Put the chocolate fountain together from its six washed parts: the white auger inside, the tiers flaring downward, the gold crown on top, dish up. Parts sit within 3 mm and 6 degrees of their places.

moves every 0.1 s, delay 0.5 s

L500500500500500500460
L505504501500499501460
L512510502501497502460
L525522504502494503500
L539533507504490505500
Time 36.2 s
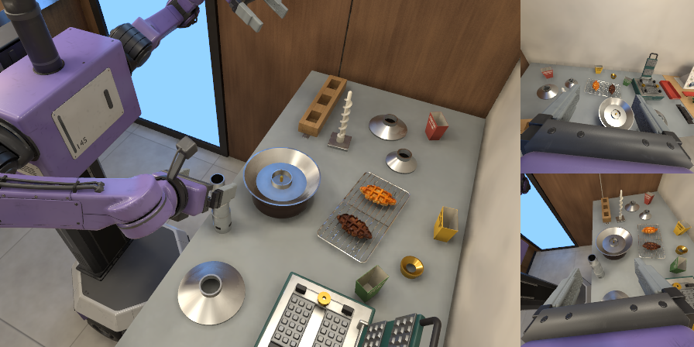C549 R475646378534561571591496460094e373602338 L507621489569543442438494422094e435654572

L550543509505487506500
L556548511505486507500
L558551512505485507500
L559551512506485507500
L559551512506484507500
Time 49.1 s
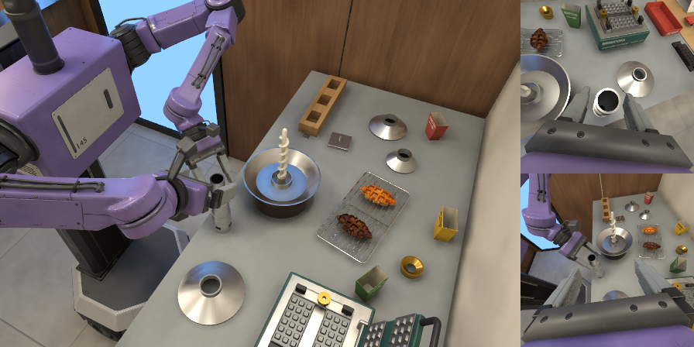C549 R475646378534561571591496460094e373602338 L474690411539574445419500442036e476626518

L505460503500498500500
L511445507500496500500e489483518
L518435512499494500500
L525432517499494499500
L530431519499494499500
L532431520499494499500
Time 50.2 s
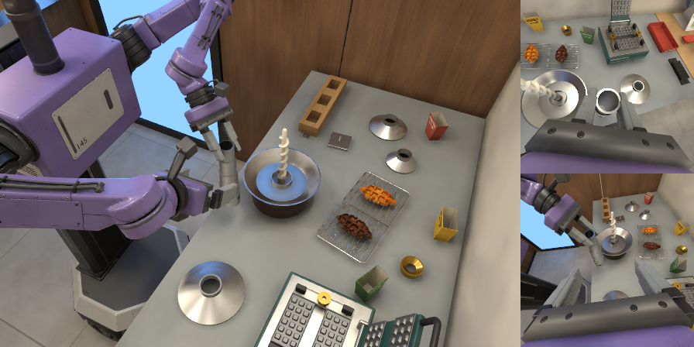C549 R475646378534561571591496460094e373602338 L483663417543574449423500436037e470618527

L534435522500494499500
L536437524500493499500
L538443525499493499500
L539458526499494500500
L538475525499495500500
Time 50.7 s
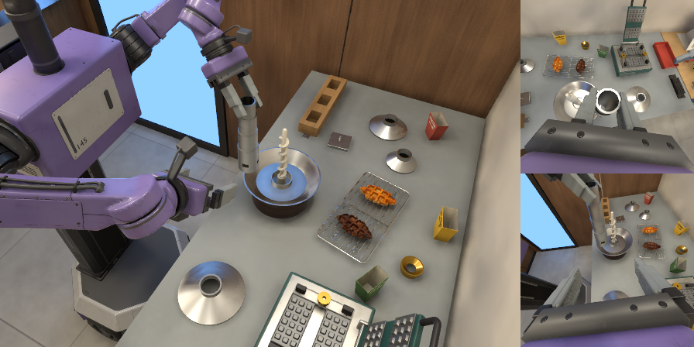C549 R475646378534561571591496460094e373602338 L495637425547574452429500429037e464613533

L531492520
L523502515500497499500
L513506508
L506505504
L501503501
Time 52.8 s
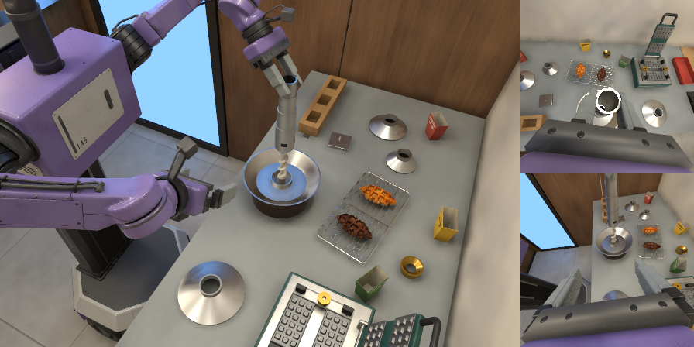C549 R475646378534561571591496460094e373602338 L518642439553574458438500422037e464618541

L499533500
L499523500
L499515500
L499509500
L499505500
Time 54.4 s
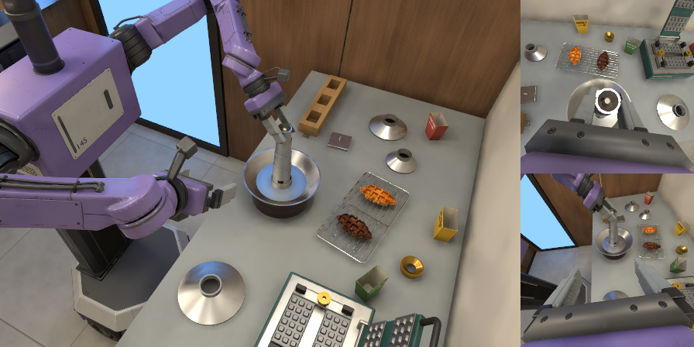C549 R475646378534561571591496460094e373602338 L517673439553574458438500422069e466628543

R479499457 L474465512500501500500
R473499444 L462465507500503500500
R470500437 L452476496500505500500
R470500437 L446493481499507500500e501495496
R473501441 L445510467499508499500
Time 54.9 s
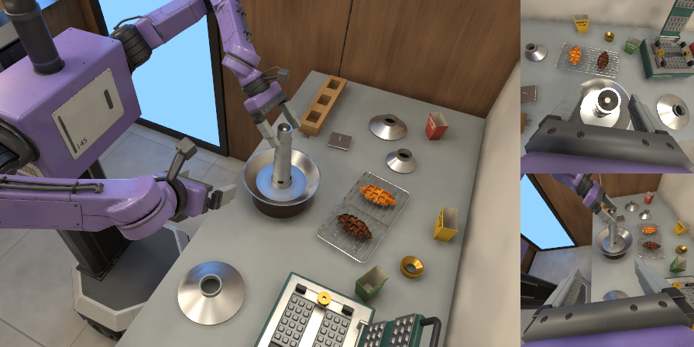C549 R474646377534561571591496460094e371603337 L516671440553574458438500422080e465628545

R477501450 L447522457499510499500
R483501463 L450530451499511499500
R489501476 L454533447499511500500
R493500486 L458536445498511500500
R497500492 L463538443498511500500
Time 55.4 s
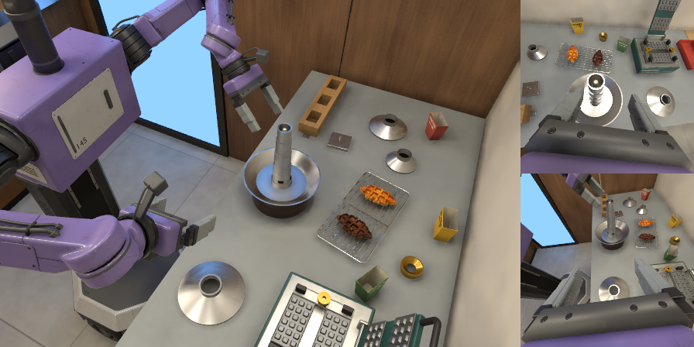C549 R464646355535561571591495460094e362608332 L500662439551573455434500425080e463625546

L467540441498511499500
L472541439498511499500
L475542438498511499500
L479543438498511499500
L481544438498511499500
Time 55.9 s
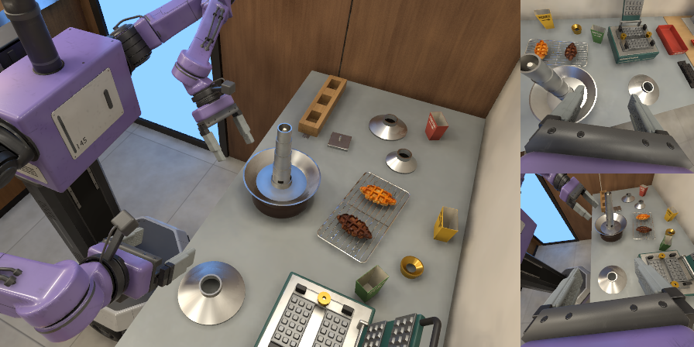C549 R459646343534561571591496460094e360610330 L484672422546572448425500434080e470622533

L484544438498511499500
L487545437498510499500
L490545441498510499500
L493544446499508499500
L496539457499507499500
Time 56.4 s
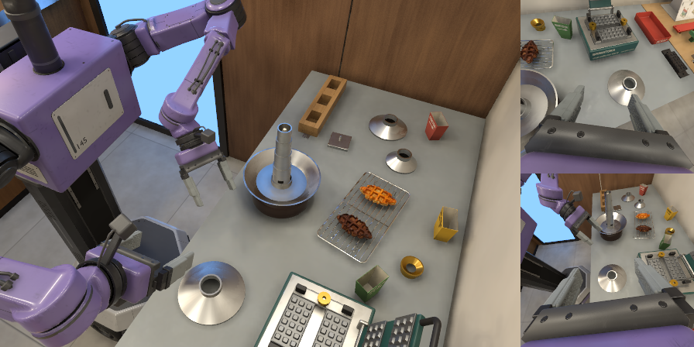C549 R459646342534561571591496460094e360610330 L472690396538571440416500446080e478628502

L499531470
L501522482
L502514491
L502508496
hold
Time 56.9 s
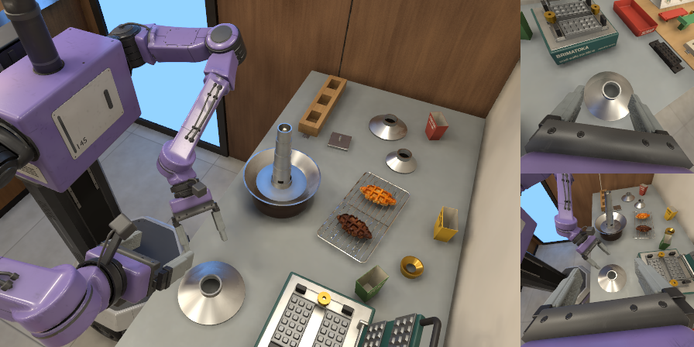C549 R459646342534561571591496460094e360610330 L468707372530569435409500458080e476641481

hold
hold
hold
L501507498
L503514494
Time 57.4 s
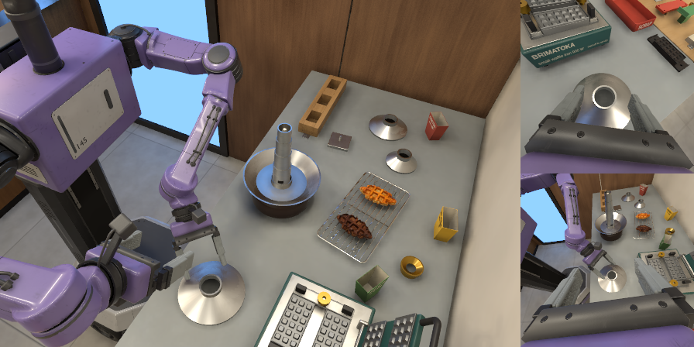C549 R459646342534561571591496460094e360610330 L468714366529569433408500460080e475645477

L504523491
L506527488
L505525490
L504520492
L503513495
L502508496
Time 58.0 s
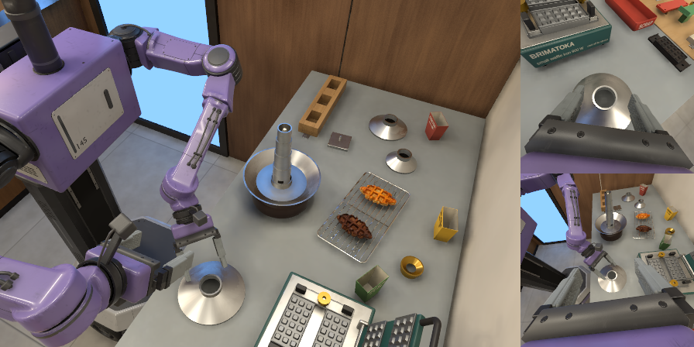C549 R459646342534561571591496460094e360610330 L468717365529569433408500460080e475648475

hold
L500502499
hold
hold
L500500501500500500460
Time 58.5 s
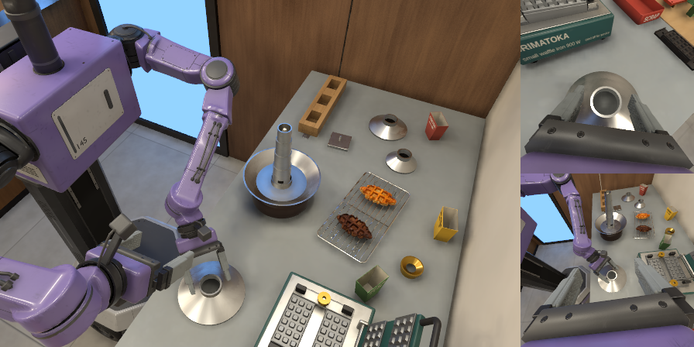C549 R459646342534561571591496460094e360610330 L470725361529569433408500460080e473653472

L500500500500500500460
L500500500500500500460
L500500500500500500490
L500498500500500500490
L500491500500500500490
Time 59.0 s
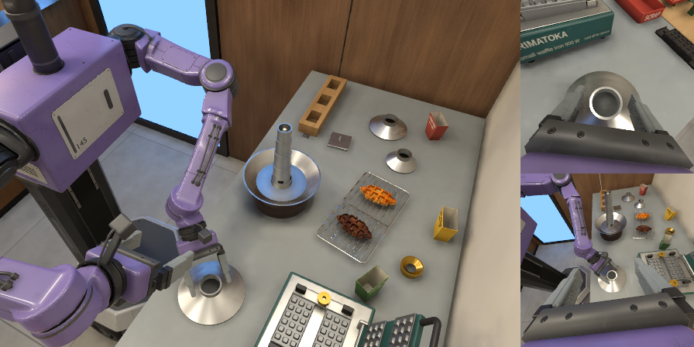C549 R459646342534561571591496460094e360610330 L470726361529569433408500460080e473654472

L501480501500499500500
L505464507499497500500
L509450514500495500500
L515442525500493500500
L520440533500493500500
L524442539500492500500
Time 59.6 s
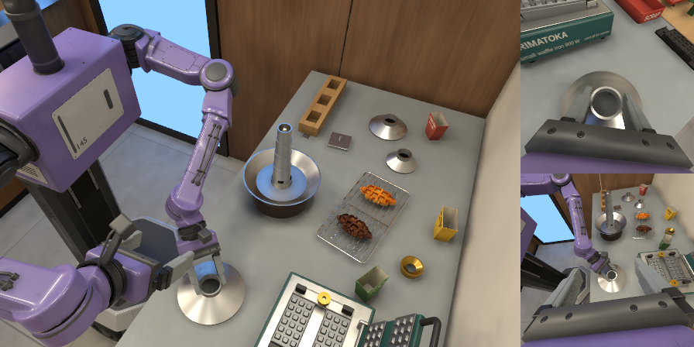C549 R459646342534561571591496460094e360610330 L470725361529569433408500460055e473654472

L525443541500492500500
L526443542500492500500
L525443542500492500500
L525443542500492500500
L525443542500492500500
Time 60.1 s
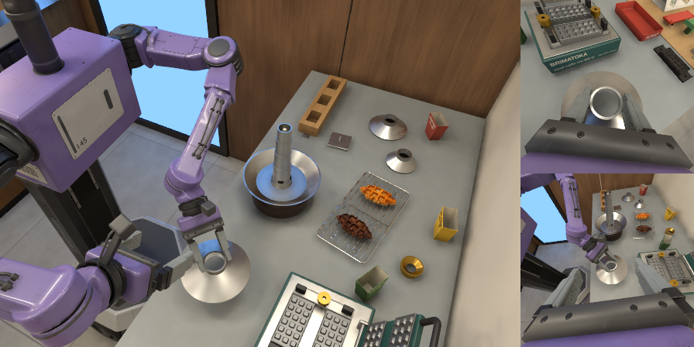C549 R459646342534561571591496460094e360610330 L475706369534569435411500454055e476642479

L526443542500492500500
L526443543500492501500
L526443543500492501500
L527444544500492500500
L527447545501492500500
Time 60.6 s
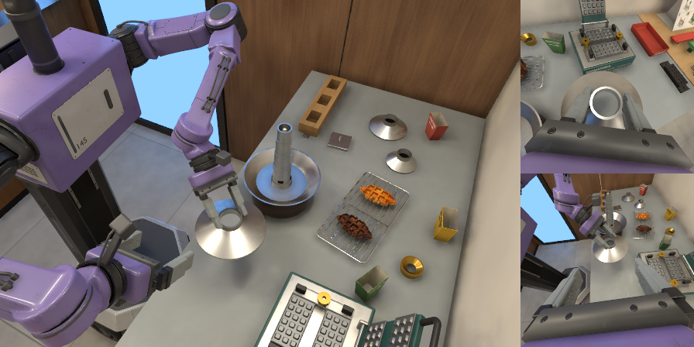C549 R459646342534561571591496460094e360610330 L485682386541568440417500444055e477626500

L529450548501492500500
L532456552500491500500
L534464556500490500500
L536477560500490500500
L537489562500491500500
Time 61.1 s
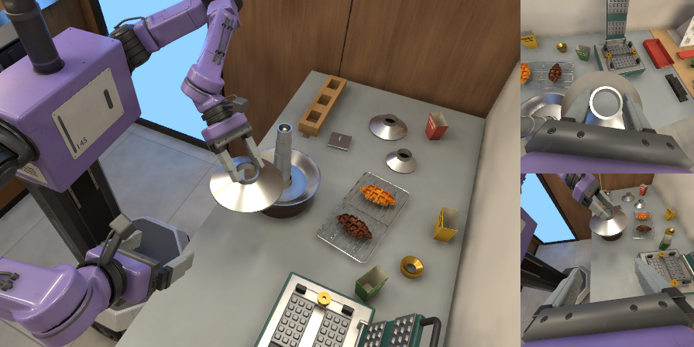C549 R459646342534561571591496460094e360610330 L495660403547569444424500435055e473618518

L535503558500492500500
L530512550500493500500
L522516536501495500500
R499500500 L514515523501496500500
L506513512
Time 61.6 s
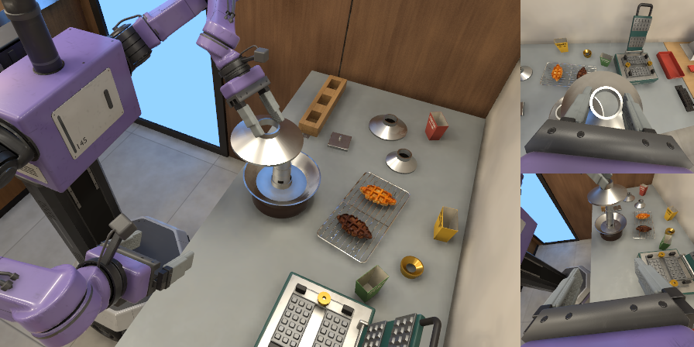C549 R459646342534561571591496460094e360610330 L508647425553569450432500427055e467618535

L502509505
hold
hold
hold
hold
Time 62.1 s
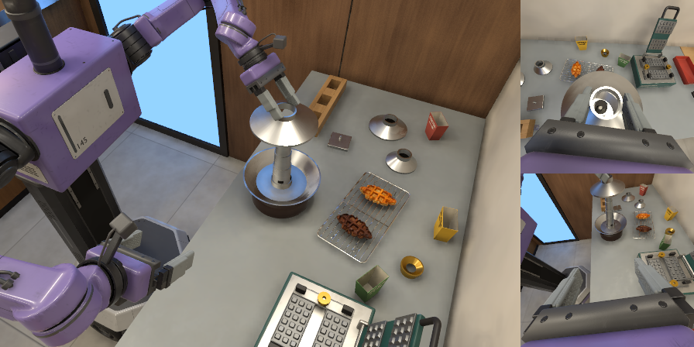C549 R459646342534561571591496460094e360610330 L517652439556569455437500422055e464624544

R500500500
hold
L500501500
L500508500
L501517500
L500531500
L500543500
L499552500
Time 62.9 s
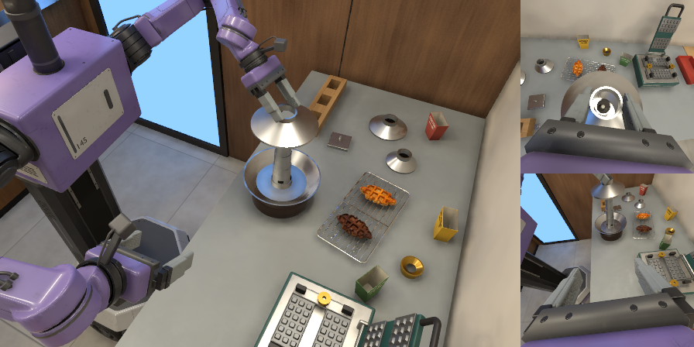C549 R459646342534561571591496460094e360610330 L517654439557569455438500422055e464624545

L500555500
L499553500
L499548500
L499537500
L499526500e503512501
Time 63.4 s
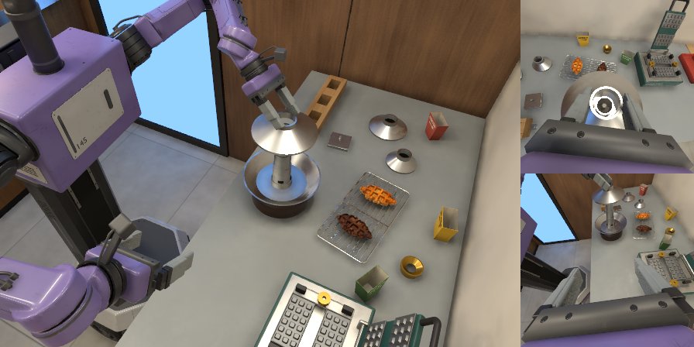C549 R459646342534561571591496460094e360610330 L517664439557569455438500422055e465628545

L499516500
L499510501
hold
hold
hold
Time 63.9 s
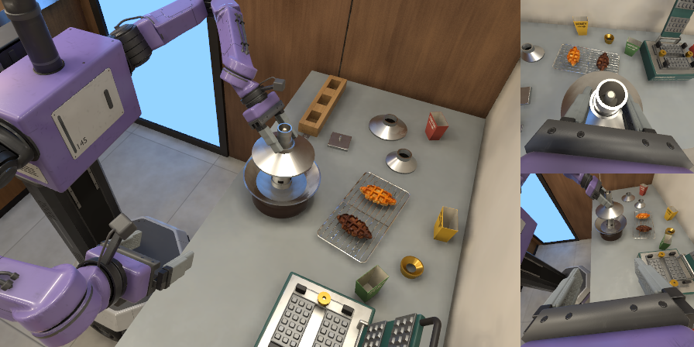C549 R459646342534561571591496460094e360610330 L517682439557569455438500422055e467633545

hold
L500506500
L500513500
L500522500
L500526500
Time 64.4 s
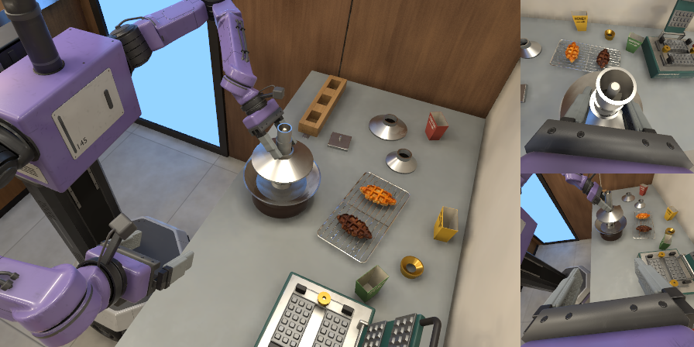C549 R459646342534561571591496460094e360611330 L517686439557569455438500422055e467635545

L500523500
L499518500
L499511500
L499507500
hold
hold
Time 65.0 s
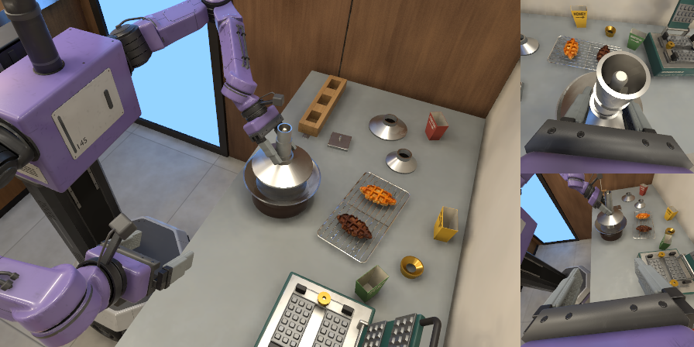C549 R459646342534561571591496460094e360611330 L517692439557569455438500422055e468636544

hold
L500501500500500500525
hold
hold
hold
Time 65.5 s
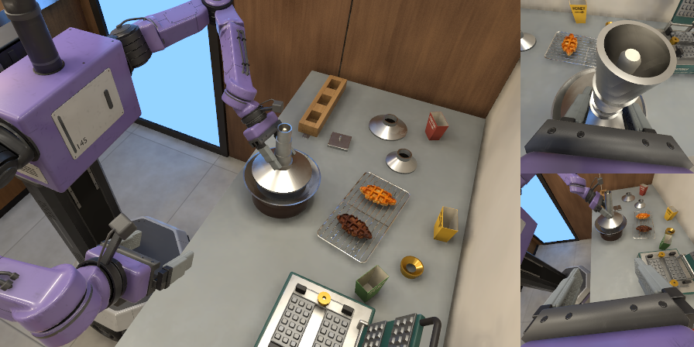C549 R459646342534561571591496460094e360611330 L517696439557569455438500422055e468638544

L499498501
L495492504
L490483509
L483468515
L478454521
L479442524500499500500
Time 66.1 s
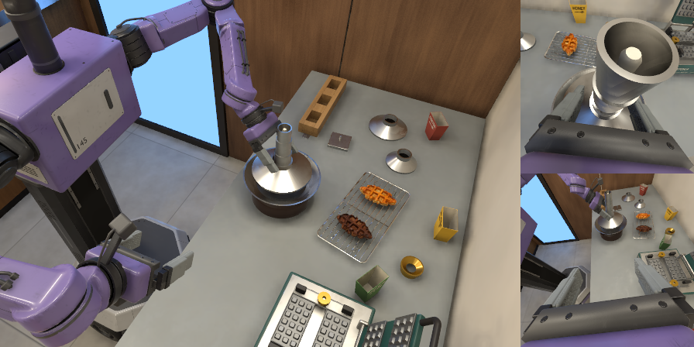C549 R459646342534561571591496460094e360611330 L517697439557569455438500422080e468638544

L483435525500498500500
L490431524500496500500
L496429523500496500500
L500428522500495500500
L503430522500495500500
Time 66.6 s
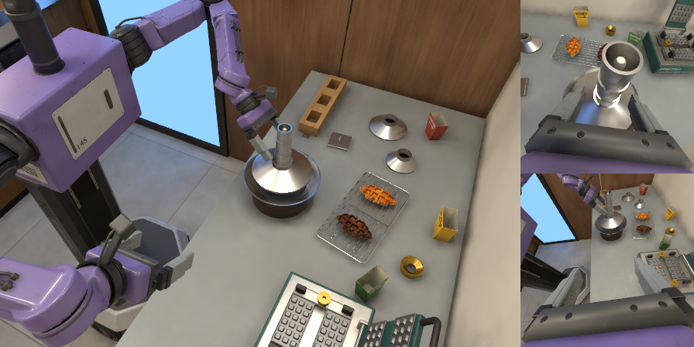C549 R459646342534561571591496460094e360611330 L511684445557569455438500422080e462636551

L508440521500495500500
L515455519500494500500
L525483514500494500500
L534509509500493500500
L540534504500494499500
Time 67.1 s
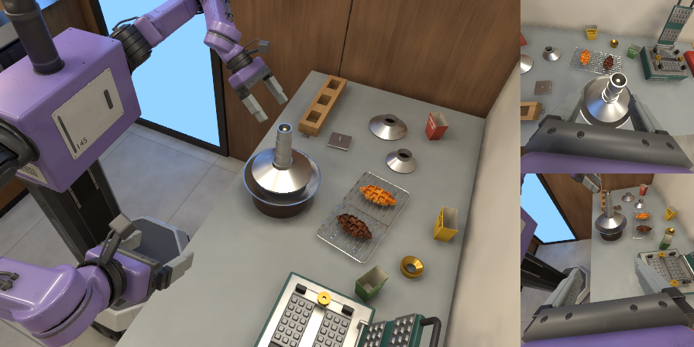C549 R459646342534561571591496460094e360611330 L509657454560568458442500418080e455632557

L543549501500494499500
L543557499500495499500
L543560498500495499500
L542562498500495499500
L542562498499495499500e518512483
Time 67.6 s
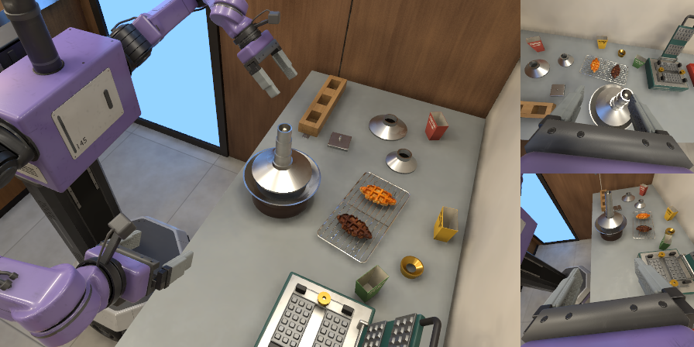C549 R458646342534561571591496460094e360611330 L518651459563568463449500414080e455631557

L539559498499495499500e518512482
L535553498e517513482
L527541498500497500500
L519529498
L512518499
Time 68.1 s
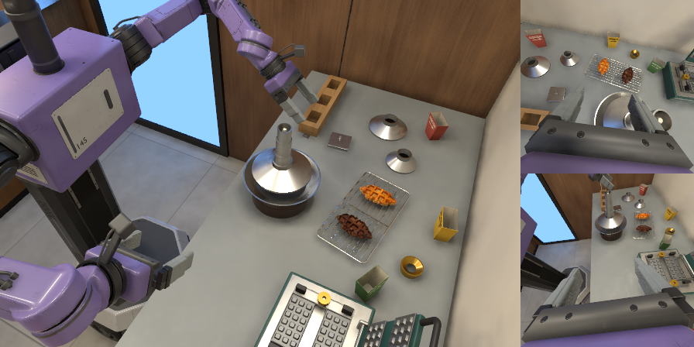C549 R459646342534561571591496460094e360611330 L535673459566568467455500411080e461634552

L507510500500499499500
hold
L502502500
hold
hold
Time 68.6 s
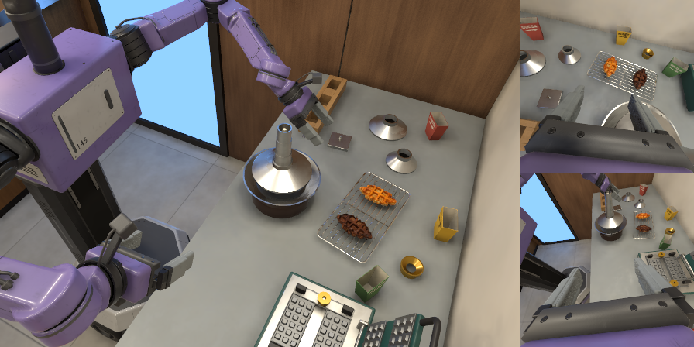C549 R459646342534561571591496460094e360611330 L545688458567568470459500409080e466637547

hold
hold
B496500500
B484500500
B468500500
B454500500
